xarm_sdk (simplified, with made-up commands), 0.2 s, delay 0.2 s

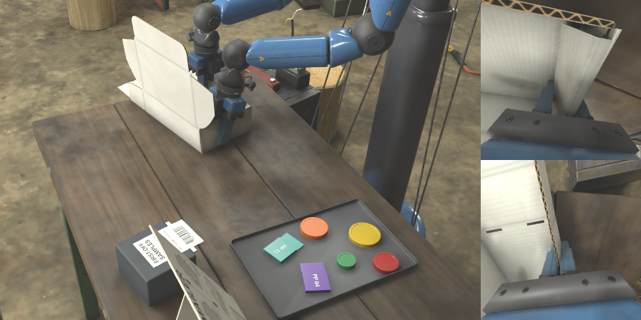R 466 -111 31, 3 0 -100, -92 -40 -3, 7. L 487 97 20, 24 9 -97, -38 92 -1, 29. Base. Camera 826 1276 904, -25 -75 -62, -95 30 3
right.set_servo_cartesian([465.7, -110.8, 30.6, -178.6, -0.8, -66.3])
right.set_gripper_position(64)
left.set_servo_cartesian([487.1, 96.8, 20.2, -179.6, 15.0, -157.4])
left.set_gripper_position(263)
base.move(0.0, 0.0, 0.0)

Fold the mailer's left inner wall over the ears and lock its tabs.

right.set_servo_cartesian([465.6, -112.5, 26.5, -179.0, -0.9, -66.6])
right.set_gripper_position(0)
left.set_servo_cartesian([487.6, 99.1, 18.1, -180.2, 16.2, -157.7])
left.set_gripper_position(0)
base.move(0.1, 0.0, 0.0)
